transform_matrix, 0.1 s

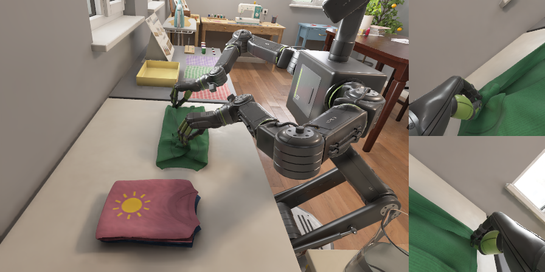R 565 -187 25, 42 0 -91, 91 0 42, 0, tips 15 39 125, 21 51 126, 2 47 125, -13 47 121, -28 49 110. L 511 118 41, 41 0 -91, -91 0 -41, 0, tips 17 -47 121, 21 -59 126, 3 -53 124, -13 -51 121, -28 -53 109. Base. Camera 514 835 495, -7 -85 -52, -100 4 7
right matrix: 0.000 0.909 0.416 0.565 1.000 0.001 -0.004 -0.187 -0.004 0.416 -0.909 0.025; gripper: 0.000; thumb: 0.015 0.039 0.125; index: 0.021 0.051 0.126; middle: 0.002 0.047 0.125; ring: -0.013 0.047 0.121; little: -0.028 0.049 0.110
left matrix: -0.001 -0.914 0.406 0.511 -1.000 0.001 0.000 0.118 -0.001 -0.406 -0.914 0.041; gripper: 0.000; thumb: 0.017 -0.047 0.121; index: 0.021 -0.059 0.126; middle: 0.003 -0.053 0.124; ring: -0.013 -0.051 0.121; little: -0.028 -0.053 0.109
base: 0.000 0.000 0.000

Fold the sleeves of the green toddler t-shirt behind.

right matrix: 0.009 0.928 0.373 0.564 1.000 -0.008 -0.004 -0.187 -0.001 0.373 -0.928 0.027; thumb: 0.017 0.055 0.118; index: 0.021 0.047 0.123; middle: 0.004 0.050 0.124; ring: -0.013 0.055 0.122; little: -0.029 0.056 0.110
left matrix: -0.010 -0.926 0.378 0.510 -1.000 0.010 0.000 0.118 -0.004 -0.378 -0.926 0.042; thumb: 0.017 -0.051 0.118; index: 0.021 -0.051 0.122; middle: 0.004 -0.056 0.123; ring: -0.013 -0.056 0.122; little: -0.028 -0.059 0.110
